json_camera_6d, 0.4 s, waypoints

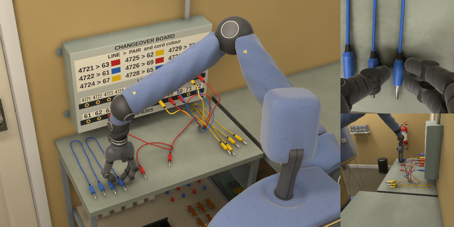R -189 245 1810, -5 81 59, 89 -23 39, 18, tips 0 -21 177, 15 20 179, -15 20 178. Base. Camera 1312, 3 -80 -60
{"arm": {"position": [-0.189, 0.245, 1.810], "rotation": [-0.454, -0.539, 0.710, 0.890, -0.234, 0.392], "gripper": 0.018, "thumb": [0.000, -0.021, 0.177], "index": [0.015, 0.020, 0.179], "middle": [-0.015, 0.020, 0.178]}, "base": [0.000, 0.000, 0.000]}

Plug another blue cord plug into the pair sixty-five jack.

{"arm": {"position": [-0.190, 0.253, 1.815], "rotation": [-0.454, -0.539, 0.709, 0.890, -0.232, 0.392], "gripper": 0.012, "thumb": [0.000, -0.016, 0.177], "index": [0.015, 0.015, 0.178], "middle": [-0.015, 0.015, 0.178]}, "base": [0.000, 0.000, 0.000]}
